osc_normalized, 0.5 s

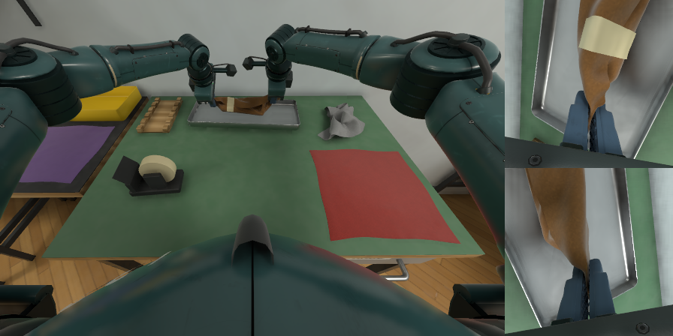R 690 -72 904, 45 -2 -89, 89 -4 45, 4. L 698 141 887, 46 -2 -89, -89 3 -46, 5. Base. Head 0 50. Camera 107 0 1227, 64 0 -77, 0 -100 0

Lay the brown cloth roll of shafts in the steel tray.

[0.019, 0.002, -0.048, 0.001, -0.007, 0.001, 0.96, 0.017, 0.000, -0.076, 0.000, -0.011, -0.007, 1.00, 0.000, 0.000, 0.000, 0.000, 0.000]
